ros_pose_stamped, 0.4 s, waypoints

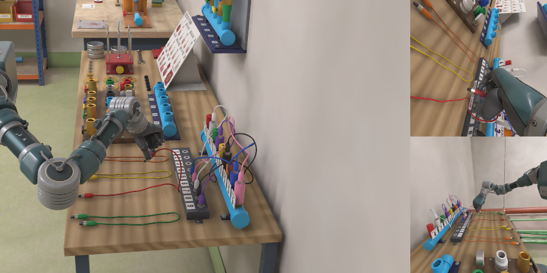R 515 -92 106, 33 -19 -92, 31 95 -9, 2, tips 18 35 107, 18 58 109, 7 46 62, -10 43 56, -22 42 51. Base. Camera 369 -1564 915, 18 88 -44, 98 -18 5
pose: {position: {x: 0.5145, y: -0.0920, z: 0.1065}, orientation: {x: 0.144, y: 0.970, z: -0.072, w: 0.183}}
gripper: {position: 0.0020}
thumb: {thumb_x: 0.0179, thumb_y: 0.0346, thumb_z: 0.1066}
index: {index_x: 0.0185, index_y: 0.0575, index_z: 0.1089}
middle: {middle_x: 0.0066, middle_y: 0.0456, middle_z: 0.0619}
ring: {ring_x: -0.0100, ring_y: 0.0429, ring_z: 0.0561}
little: {little_x: -0.0218, little_y: 0.0418, little_z: 0.0507}
base: {forward: 0.0000, left: 0.0000, turn_left: 0.000}

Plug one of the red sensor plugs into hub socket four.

pose: {position: {x: 0.6040, y: -0.0628, z: 0.1197}, orientation: {x: 0.178, y: 0.923, z: -0.093, w: 0.328}}
gripper: {position: 0.0000}
thumb: {thumb_x: 0.0218, thumb_y: 0.0636, thumb_z: 0.0846}
index: {index_x: 0.0252, index_y: 0.0304, index_z: 0.0850}
middle: {middle_x: 0.0066, middle_y: 0.0456, middle_z: 0.0620}
ring: {ring_x: -0.0101, ring_y: 0.0429, ring_z: 0.0561}
little: {little_x: -0.0213, little_y: 0.0417, little_z: 0.0508}
